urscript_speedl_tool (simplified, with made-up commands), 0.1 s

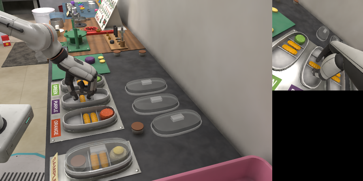R -217 530 793, -9 100 -3, 95 10 29, 16, tips 21 40 176, 22 93 178, 9 62 102, -14 57 93, -30 55 84. Base. Camera 563, 1 54 84, 100 -1 0

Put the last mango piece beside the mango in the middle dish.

speedl(in_tool([0.000, 0.000, 0.000, 0.00, 0.00, 0.00]), a=5)
rq_move(225)
set_thumb([0.000, 0.000, 0.000])
set_index([0.000, 0.000, 0.000])
set_middle([0.002, -0.004, 0.014])
set_ring([0.000, 0.000, 0.000])
set_little([0.000, 0.000, 0.000])
set_base([0.000, 0.000, 0.00])
